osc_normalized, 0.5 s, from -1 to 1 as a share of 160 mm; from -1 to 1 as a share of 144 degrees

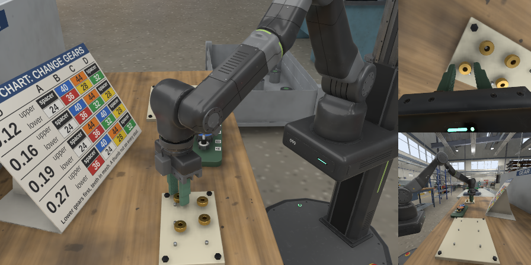R 674 92 31, 0 0 -100, -10 99 0, 34. Camera 924 622 529, -43 -75 -50, -87 49 0

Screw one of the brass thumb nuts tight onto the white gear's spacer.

[0.000, 0.000, -0.020, 0.000, 0.000, 0.000, 0.71]
